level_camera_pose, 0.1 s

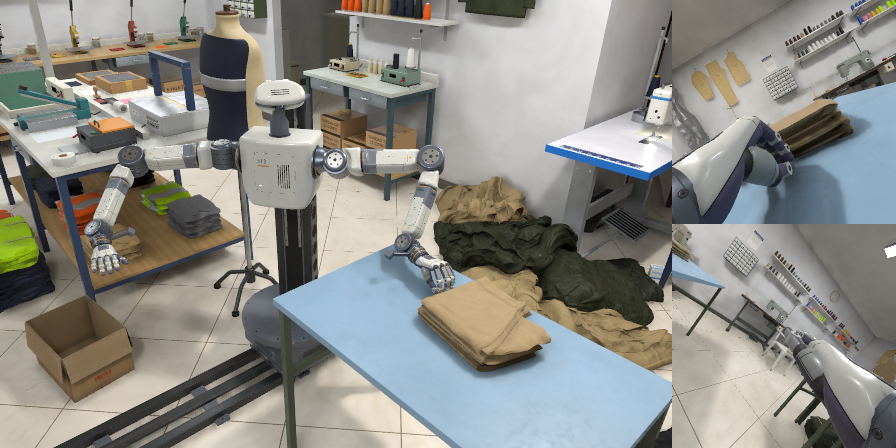R -727 981 1487, 28 79 -55, 36 -61 -70, 30, tips 56 104 75, 27 144 97, 4 154 102, -17 142 101, -40 124 84. L 331 980 1417, 26 70 -67, -45 70 56, 0, tips 15 -37 125, 21 -48 123, 4 -52 123, -13 -55 122, -32 -53 107. Base. Camera 1725, 0 46 89, 100 0 0
R318745622528579445536439430030t500500500i500500500m500500500r500500500l500500500 L583745604526570433455570556000t500500500i500500500m500500500r500500500l500500500 B500500500

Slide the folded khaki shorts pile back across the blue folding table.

Rt501500500r500503496l500500501 L584745602526570433455570556000t500499500i500501499l497502499
